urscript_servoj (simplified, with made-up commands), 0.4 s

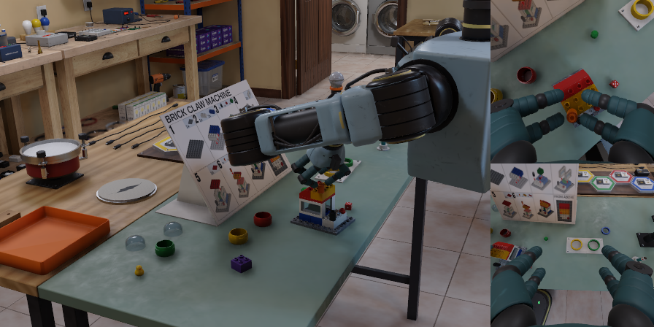R joints 69 111 -71 134 -91 41 -81, 441 -359 262, 66 21 -72, 31 -95 0, 84, tips 19 -51 131, 19 50 131, -19 50 131, -19 -50 131. L joints 73 18 -94 109 -134 78 -19, 434 -50 107, 41 -18 -89, -41 -91 0, 20, tips 19 18 109, 19 -17 109, -19 -18 109, -19 18 109. Torso joints 704. Base. Camera -382 1065 669, 64 -68 -35, -74 -67 -4
right: servoj([1.2041, 1.9391, -1.2324, 2.3379, -1.5951, 0.7122, -1.4094])
right: rq_move(62)
right: set_thumb([0.019, -0.051, 0.131])
right: set_index([0.019, 0.050, 0.131])
right: set_middle([-0.019, 0.050, 0.131])
right: set_ring([-0.019, -0.050, 0.131])
left: servoj([1.2659, 0.3189, -1.6382, 1.9090, -2.3423, 1.3535, -0.3259])
left: rq_move(210)
left: set_thumb([0.019, 0.018, 0.109])
left: set_index([0.019, -0.017, 0.109])
left: set_middle([-0.019, -0.018, 0.109])
left: set_ring([-0.019, 0.018, 0.109])
set_torso([0.704])
set_base([0.000, 0.000, 0.0000])

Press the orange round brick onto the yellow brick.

right: servoj([1.2037, 1.9393, -1.2331, 2.3380, -1.5956, 0.7114, -1.4094])
right: set_thumb([0.019, -0.050, 0.131])
right: set_index([0.019, 0.051, 0.131])
left: servoj([1.2980, 0.3284, -1.6048, 1.9491, -2.2994, 1.3957, -0.3251])
left: rq_move(191)
left: set_thumb([0.019, 0.024, 0.109])
left: set_index([0.019, -0.024, 0.109])
left: set_middle([-0.019, -0.024, 0.109])
left: set_ring([-0.019, 0.024, 0.109])
